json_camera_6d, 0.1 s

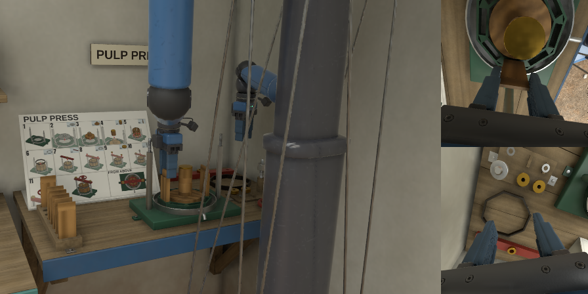R 80 -38 1617, -5 97 23, -50 17 -85, 54. L -156 74 1378, -5 97 22, 49 22 -84, 41. Base. Camera 1270, 5 -97 -23
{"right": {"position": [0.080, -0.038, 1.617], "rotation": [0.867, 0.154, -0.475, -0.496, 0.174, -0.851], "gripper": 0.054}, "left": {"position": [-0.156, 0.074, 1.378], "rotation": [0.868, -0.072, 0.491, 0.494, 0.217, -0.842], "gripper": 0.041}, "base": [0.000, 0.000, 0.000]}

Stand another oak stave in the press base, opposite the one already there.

{"right": {"position": [0.080, -0.038, 1.617], "rotation": [0.867, 0.153, -0.475, -0.496, 0.173, -0.851], "gripper": 0.054}, "left": {"position": [-0.156, 0.074, 1.378], "rotation": [0.868, -0.072, 0.491, 0.494, 0.216, -0.842], "gripper": 0.052}, "base": [0.000, 0.000, 0.000]}
